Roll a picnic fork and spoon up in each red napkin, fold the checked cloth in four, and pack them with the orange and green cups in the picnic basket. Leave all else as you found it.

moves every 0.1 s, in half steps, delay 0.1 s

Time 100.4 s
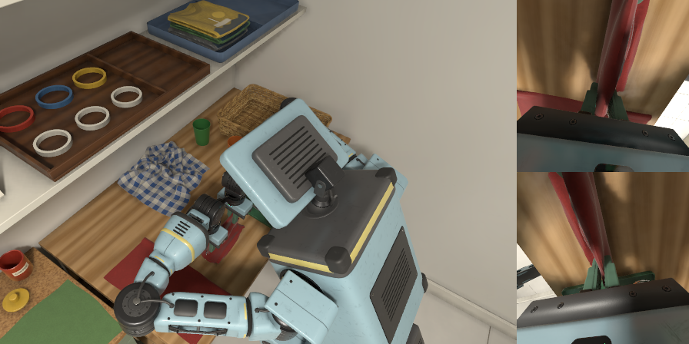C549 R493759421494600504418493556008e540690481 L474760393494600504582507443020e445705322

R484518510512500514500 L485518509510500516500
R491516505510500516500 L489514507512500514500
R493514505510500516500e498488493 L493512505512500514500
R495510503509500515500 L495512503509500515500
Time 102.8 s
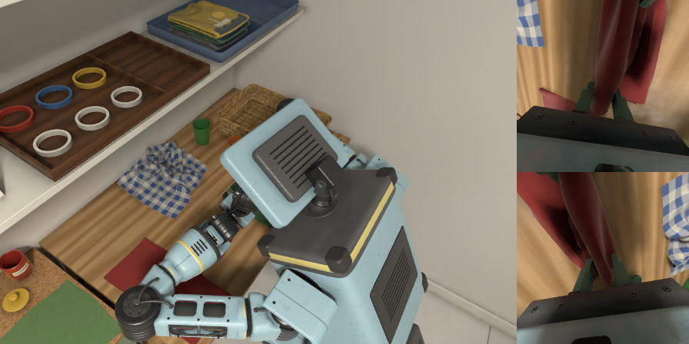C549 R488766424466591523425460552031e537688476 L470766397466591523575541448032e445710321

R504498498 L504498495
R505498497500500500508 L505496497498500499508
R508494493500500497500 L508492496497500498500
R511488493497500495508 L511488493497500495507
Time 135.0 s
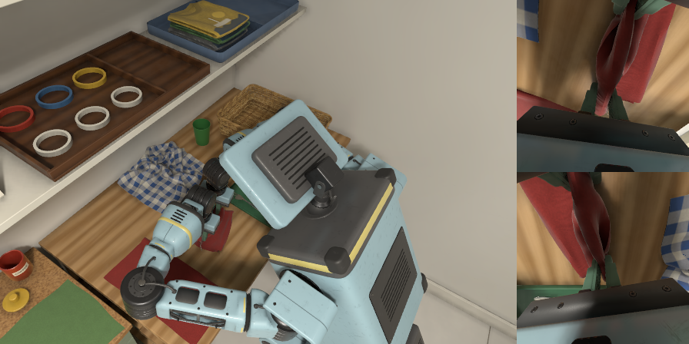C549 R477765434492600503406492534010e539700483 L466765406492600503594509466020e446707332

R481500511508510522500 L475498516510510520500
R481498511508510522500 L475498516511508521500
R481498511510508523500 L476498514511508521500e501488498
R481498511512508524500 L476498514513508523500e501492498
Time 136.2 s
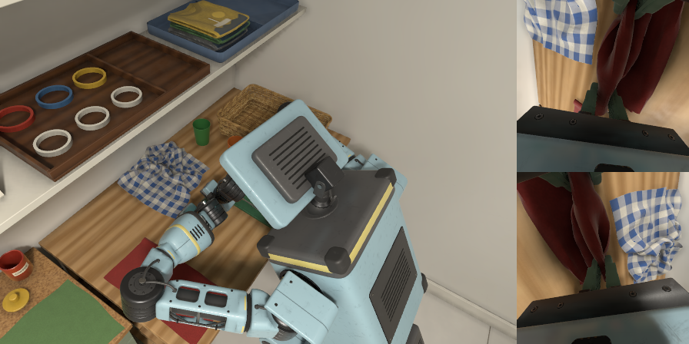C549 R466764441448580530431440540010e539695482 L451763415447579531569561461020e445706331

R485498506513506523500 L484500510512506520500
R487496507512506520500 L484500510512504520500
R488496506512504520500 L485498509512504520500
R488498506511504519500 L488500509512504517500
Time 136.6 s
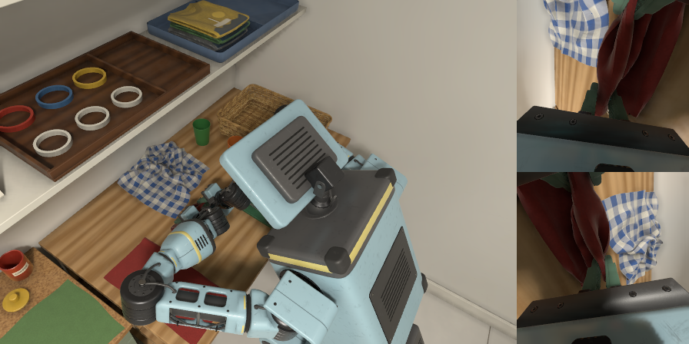C549 R463763442438569538441427536010e537697480 L447763417438568539558573464020e445709330

R491498505511504519500 L489500507512504517500
R492498504511504519500e488504486 L491500505512504517500e500508500
R496498502508504516500 L495500503509504515500
R499498502507504513500 L500500503506504512500
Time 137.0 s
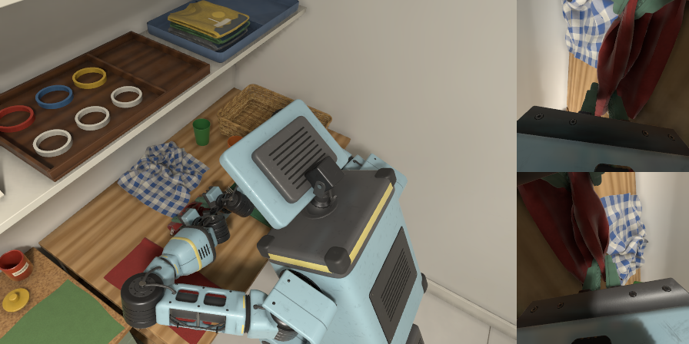C549 R461763443430554546454416529010e534698477 L444763419430553547545585471020e445711330

R501502498504504511500 L504504498505502509500
R508504493 L511506493
R513504490 L516506490
R511502493 L512506491
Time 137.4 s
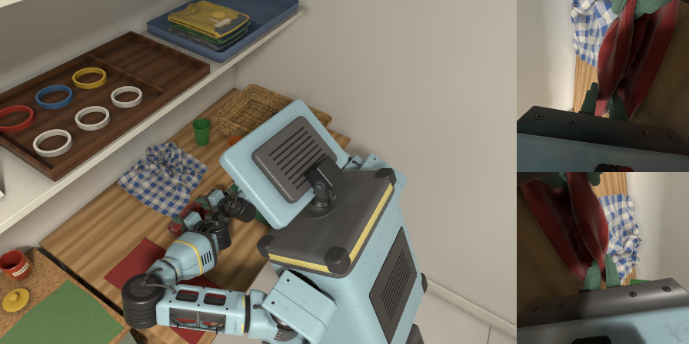C549 R462763443427548550461412527010e533700475 L445763418427546550538589474020e445713330

hold
hold
L500502500
L500500500500500500500
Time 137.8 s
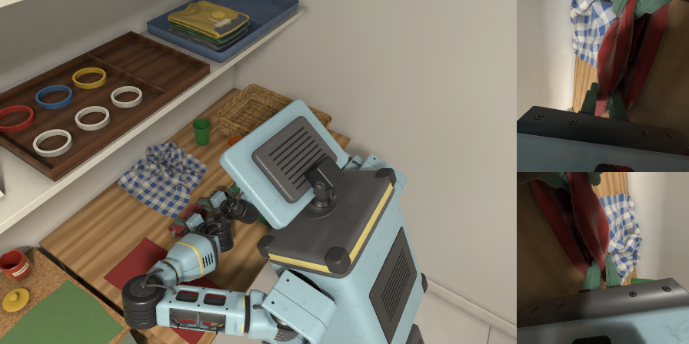C549 R463764442427548549461412527010e532701475 L446763417427546550538589474020e445714330

hold
hold
hold
L500500500
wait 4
R500500500500500500500 L501502498498500499500
R500500500498500499500 L503504500497500495500
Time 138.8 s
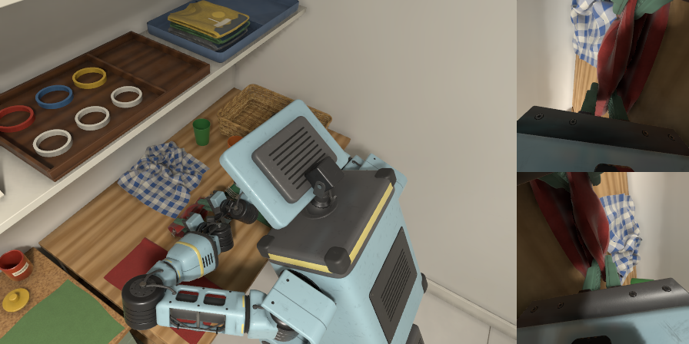C549 R463764442427548549461412527010e532700475 L446763417427546550538589474020e445714330

R500500500497502498500 L503504500495500493497
R498498499495502496503 L501504498497500495500
R498500499495500496500 L501506498495500493500
R500502500497500495500 L501504498495500493500
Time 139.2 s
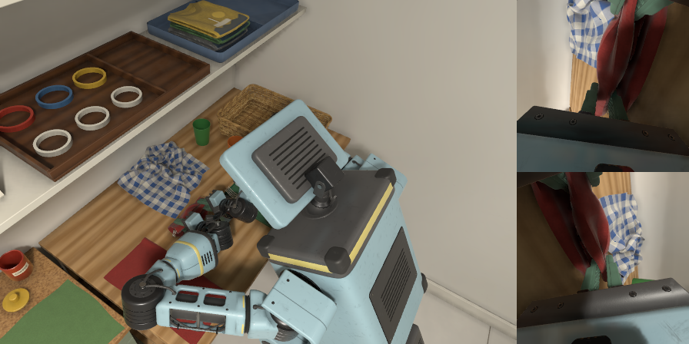C549 R463764442429551549458414529013e533700476 L446764417429550549542587472019e445713329

R500502500497500495500 L501504498495500493500
R500500500495500493506 L501504498495500493506
R500500500495500493500 L501504498493500492500
R501502498495500493505 L500500500495500493508
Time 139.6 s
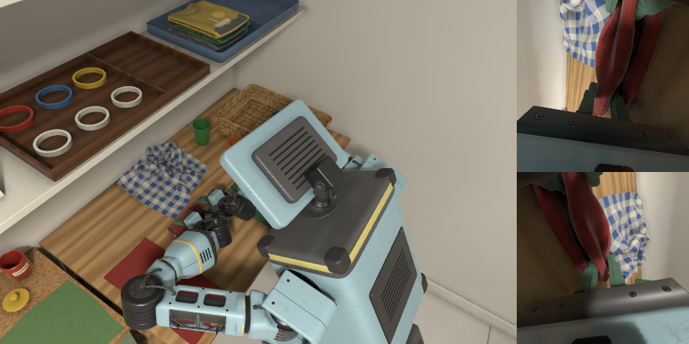C549 R463764442431556547454417532019e534700477 L446765417431556547546583469025e445713329

R501502498495500493500 L500500500495500493500
R503502500495500493506 L503502500493502492505
R504500498495500493500 L505502497495500491500
R507498495495500491506 L508502493495500491506
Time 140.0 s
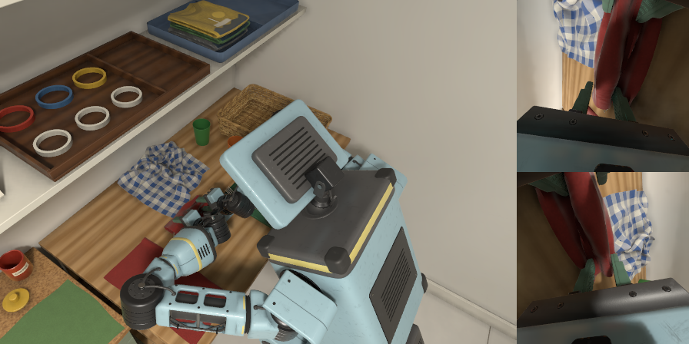C549 R464764442434561545450421535030e534700478 L447764417435561545550579465037e445711329

R512492491495500491500 L513496490492500491500
R517488488495500491503 L518494486492500491503
R519488489495500491500 L520488488495500491500
R519488489495500493500 L517486488495500491500e501480493
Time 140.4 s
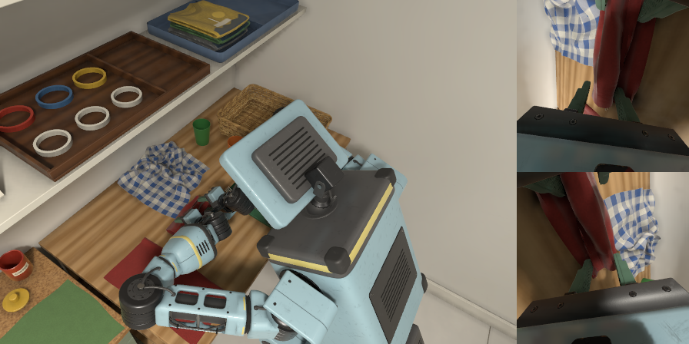C549 R466763439439567542445426538039e535698478 L450763415439567542555574462045e445709328

R517486488495500493500 L514486488493500492500e503478500
R514486488496500492503 L515486491495500493500
R513488490496500492500 L515488491495500493500
R513486493495500493500e508484503 L512486491495500493503
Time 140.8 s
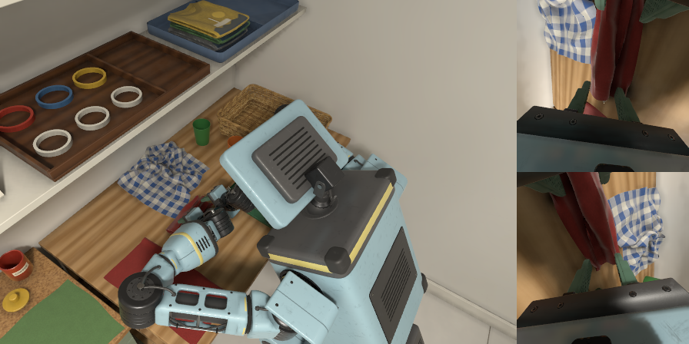C549 R470760437443572540441430540042e536696479 L453760412443572539559569459045e445705327

R513486493493500492500e506484499 L512486491495500493500
R512486491493500492500 L512486491496500492500
R509486495495500491500 L509486492493500489500
R509488495493500487500 L508488493491500488500
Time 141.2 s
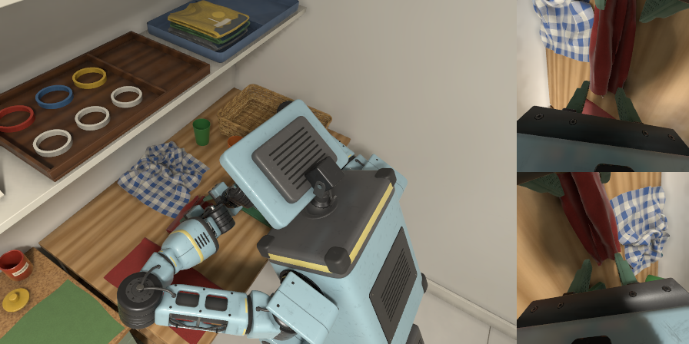C549 R473757435447577536437436544042e538693480 L456757410448577536563564456048e446703326

R508488493491500485500 L508486496491498488500
R508488493491500488500 L509486495490500487500
R508486496491500488500 L509486495490500487500
R508486496491500488500 L507486495491500488500
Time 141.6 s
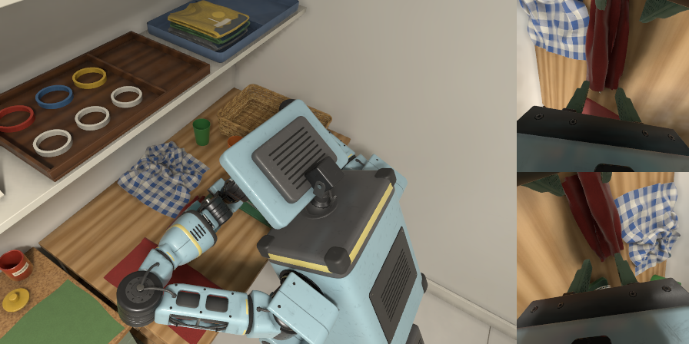C549 R475754434455584531431445547042e539691480 L458754409456584531569554452048e446700326

R505488497493500489500 L505488497493500489500
R504488495493500489500 L502488497493500489500
R504488495493500489500 L505490497493500489500
R504490498493500492500 L505490497495500491500
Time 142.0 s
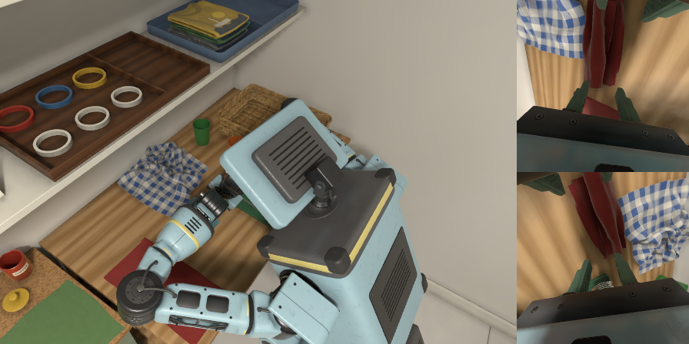C549 R476751433462589526427454550042e540691481 L459751408463589525573545449048e446698325

L503492500
hold
hold
hold
R500500500501500498500
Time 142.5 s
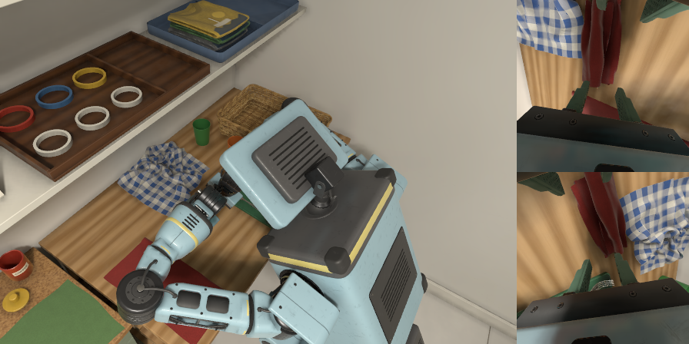C549 R476750433464590524426457551042e541691482 L460750408466591524575542448048e447697326

R502500501 B500501500
R502500504 B500502500
R502500507 B499503500
R502500507 B499503500
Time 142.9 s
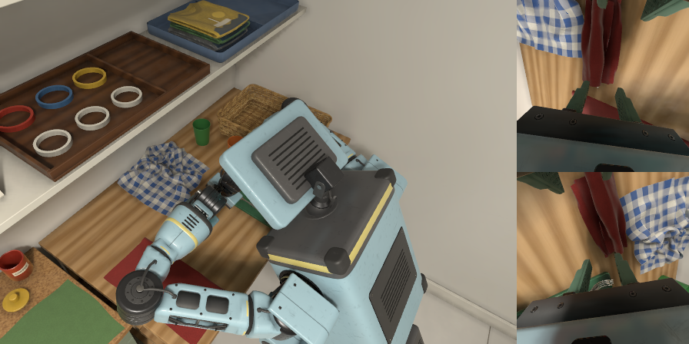C549 R476750433465590524425457551042e540690481 L459750408466591524575542448048e446697325

R504500508 B499504500
R505500509 B499505500
R504500511 B499506500
R506500512 B499507500
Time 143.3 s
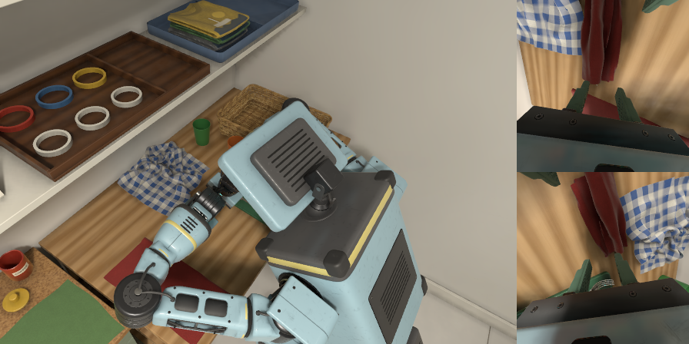C549 R477750433465590524425457551042e541691481 L459750406466591524575542448048e446697324

R506500515 B498508500
R505500517e513494510 B498508500
R508500516 B498509500
R508500519 B498510500
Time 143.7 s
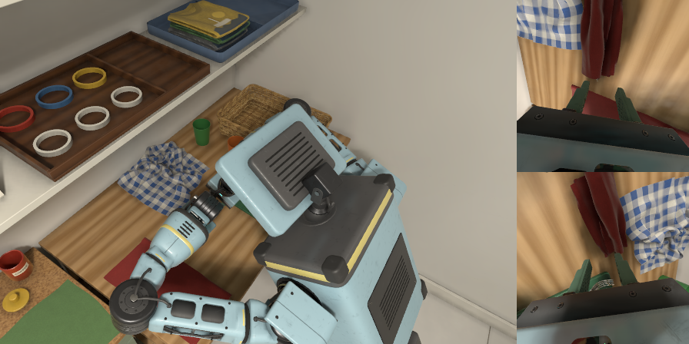C549 R476750433465590524425457551042e542690480 L457750402466591524575542448048e444697320

R508500519 B498510500
R510500520 B498511501
R510500523 B497512501
R510500523 B497512500
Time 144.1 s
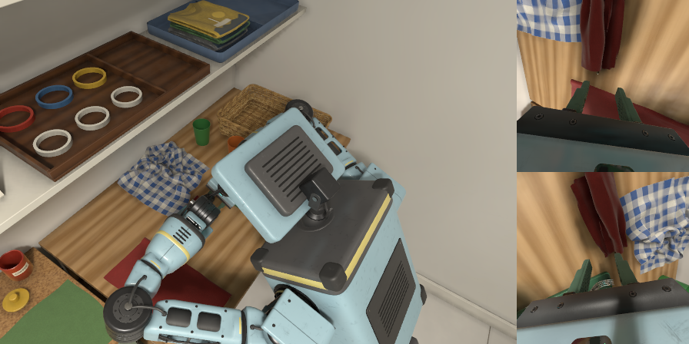C549 R476750433465590524425457551042e544690479 L455750398465591524575542449048e443697316

R510500523 B497513500
R511500529 B497514500
R511500529 B497514500
R512500527 B497514500
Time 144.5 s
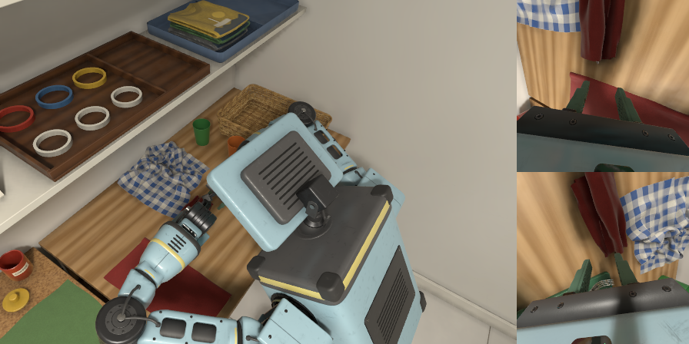C549 R477750433465590524425457551042e546691478 L454750393466591524575542449048e440697310

R512500527 B497514500
R512500530e526496515 B497515500
R512500530 B497516500
R512500530 B497516500
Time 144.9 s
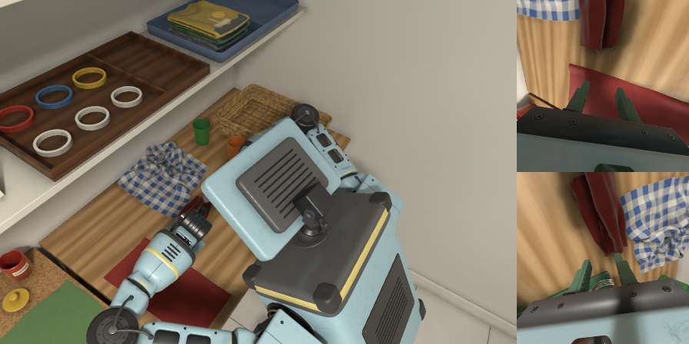C549 R477750433465590524425457551042e549692475 L451750386465591524575542449048e438697304

R512500530 B497516501
R514500531 B496516501
R514500531 B496517500
R514500531 B496517500
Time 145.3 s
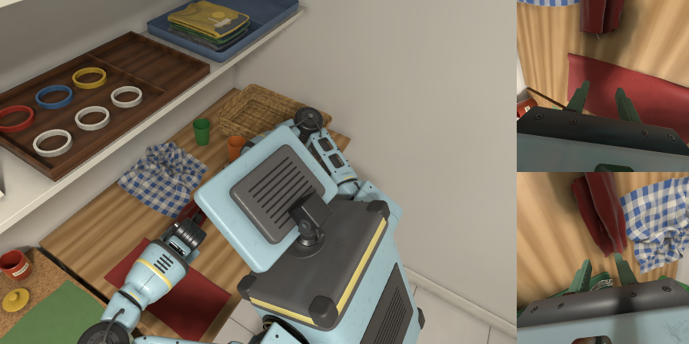C549 R477750433465590524425457551042e552692472 L448750379466591524575542449048e435697297

R513500533 B497517500
R513500533 B497516500
R513500533 B497516500
R514500531 B496517500
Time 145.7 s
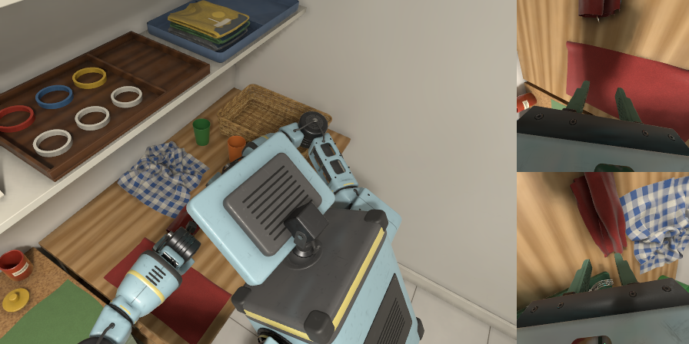C549 R476750433465590524425457551042e556694468 L445750372466591524575542449048e432697290

R514500531e527500508 B496517500
R512500530e531496509 B496516500
R514500531 Le501492498 B497516501
R514500531 B497516501
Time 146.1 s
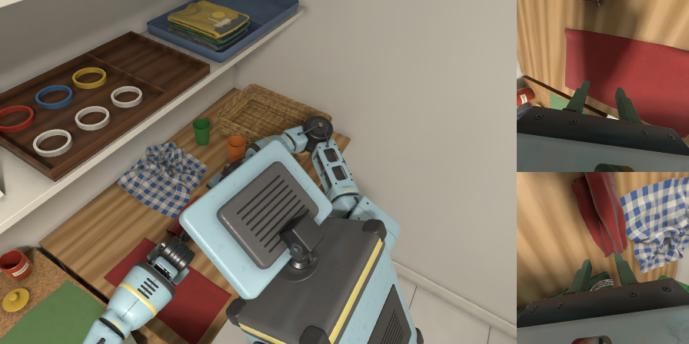C549 R477750433465590524425457551042e559694464 L442750365466591524575542449048e429697283

R512498530 L500500500 B497516500
R511502529 B497515500
R512500530 B497515500
R511500529 B497515500
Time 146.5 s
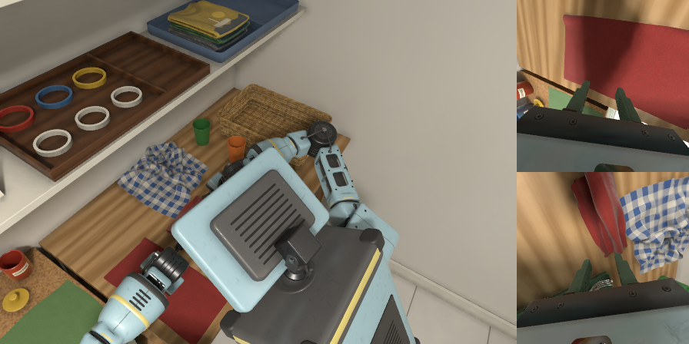C549 R476750433465590524425457551042e562695459 L439750358465591524575542449048e427696277

R512500527 B497514500
R512500524 B497513500
R510500526 B497513500
R509500525 B497513500
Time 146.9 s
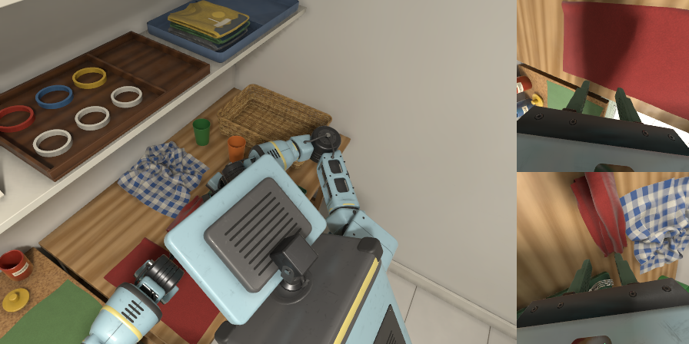C549 R477750433465590524425457551042e565697454 L437750352465591524575542449048e425696271

R508500522 B497512500
R510500520 B498511500
R511500521 B498511500
R507502521 B498510501
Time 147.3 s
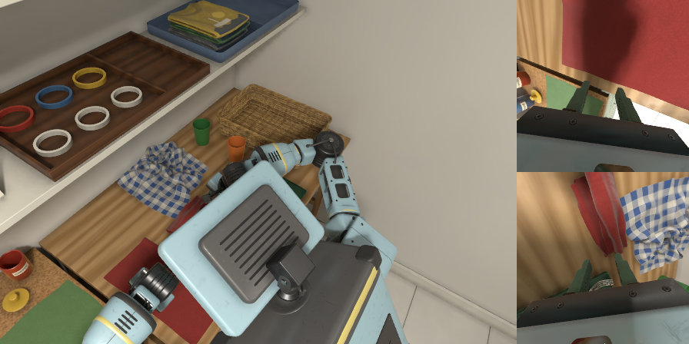C549 R477750433465590524425457551042e567698450 L435750348465591524575542449048e422696265

R506500518 B498509501
R508500516 B498509500
R506500515 B498508500
R503500512 B498507500
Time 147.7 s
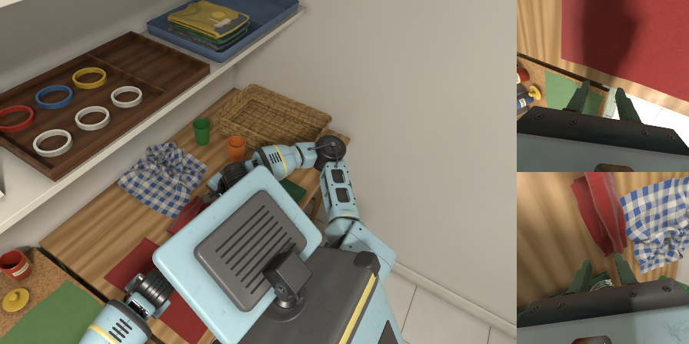C549 R477750433465590524425457551042e568699446 L433750343465591524575542449048e421696261

R504500511 B499506500
R506500512 B499505500
R503500510 B499504500
R502500507 B499504500
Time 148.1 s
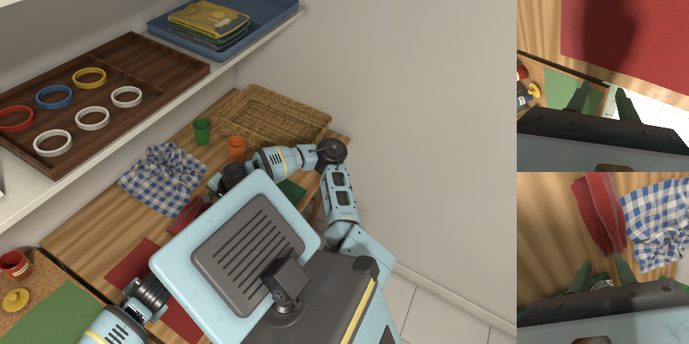C549 R476750433465590524425457551042e569700444 L432750341465591524575542449048e420696259

R503500505 B499503500
B500502500
hold
R500500503
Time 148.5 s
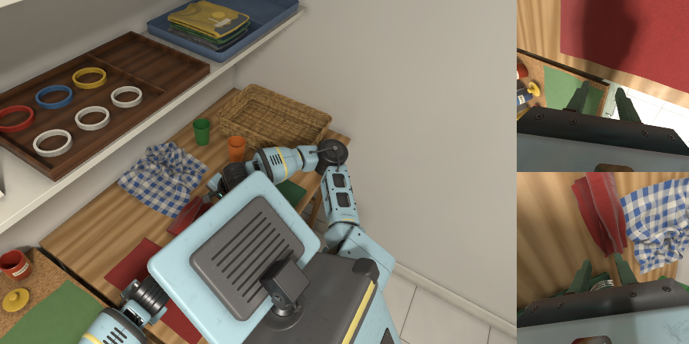C549 R476750433465590524425457551042e570700443 L432750340465591524575542449048e419696257

hold
hold
hold
R508500506497506500500 L496498502498500499500
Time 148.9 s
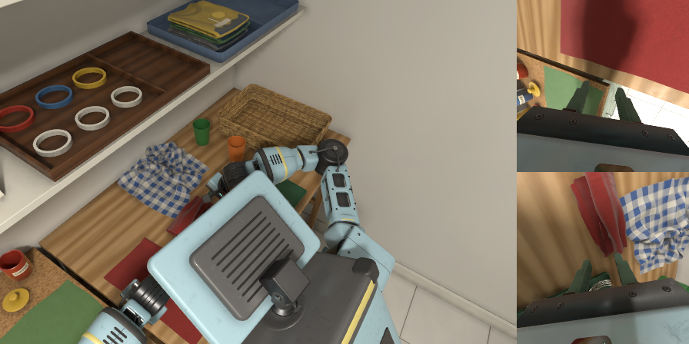C549 R477750433465590524425457551042e570700443 L432750340465591524575542449048e419696257

R514500511494514498500 L493496505498500496500
R519502515492518497500 L492496507498500496500
R520502516491518498500 L491496505497500495500
R523502516491520498500 L491496505497500495500
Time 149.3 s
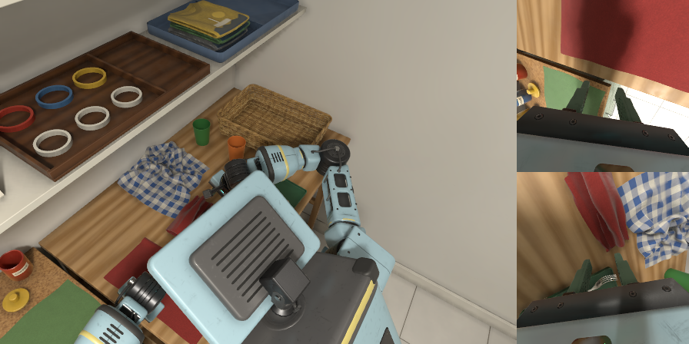C549 R480750436468592523430461560042e571701443 L430749341468592522576539448048e419696258

R525502517491522498500 L491496505497500495500
R526502518490522497500 L488494506497500495500
R528502519490524497497 L488494506497500495500
R530502521490526497500 L487494507497500495500
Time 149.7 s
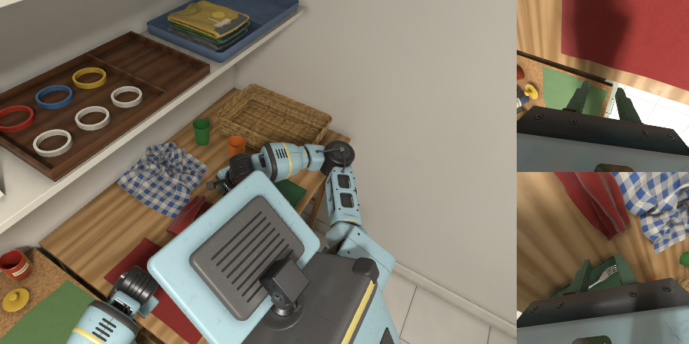C549 R485750440473594521441467574041e575702443 L428748342472594520578534447048e419696259

R530504521488526499500 L487496507495500493500
R531504522487526497500 L484496508495500493500
R531504522488528496500 L484496508495500493500
R531502522488528496500 L484494508495500493500
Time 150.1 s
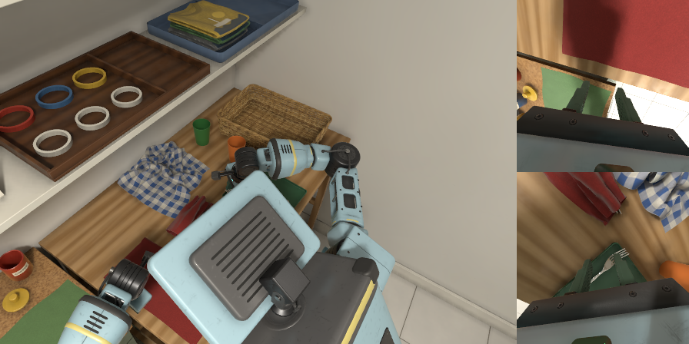C549 R492751444479596517457475587039e580703443 L425747344476596516579529446048e419696260

R532504520487528497497e521496496 L484496508495500493500
R534504521487530497500e522502497 L485496506497500495500
R536504523488530499500e522508497 L482496506497500495500
R534506521490530497500e521502496 L482496506495500493500
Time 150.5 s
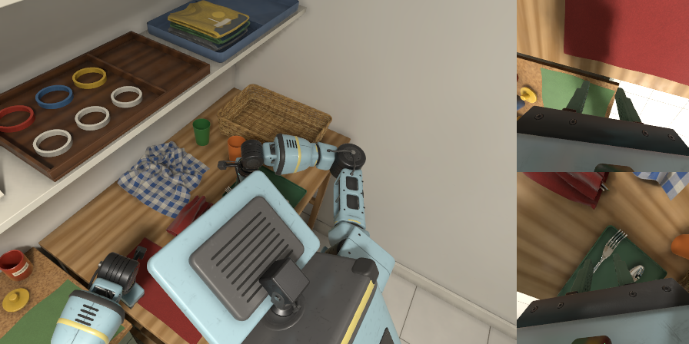C549 R499752449484598512477485596036e584704442 L421746345481597513580523445048e419697262

R536506523494530495500e520506498 L482500506495500493500
R534506521494530495500e518506496 L482498506495500493500
R534508521494532495497 L482496506495500493500
R534512521494532495500 L482500506495500493500
